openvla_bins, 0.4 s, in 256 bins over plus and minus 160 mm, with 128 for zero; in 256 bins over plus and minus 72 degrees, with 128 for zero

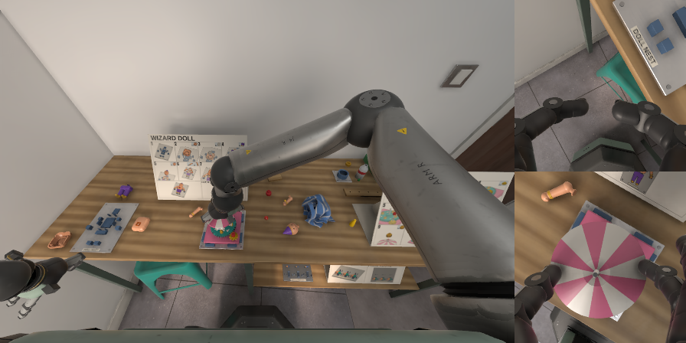R -132 146 619, -26 38 89, 83 -38 40, 76, tips 0 -48 146, 23 78 145, 0 45 147, -23 78 145. L -596 317 532, -36 43 83, 58 -59 56, 20, tips 0 20 129, 23 -103 129, 0 -18 130, -23 -103 129. Base. Head 0 46. Camera 676, 0 -69 -72

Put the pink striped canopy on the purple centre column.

128 129 129 128 128 128 200 128 94 132 128 147 116 128 174 138 128 147 116 128 128 128 128 128 128 42 128 128 128 128 128 128 128 128 128 128 128 128 128 128 128 128 128
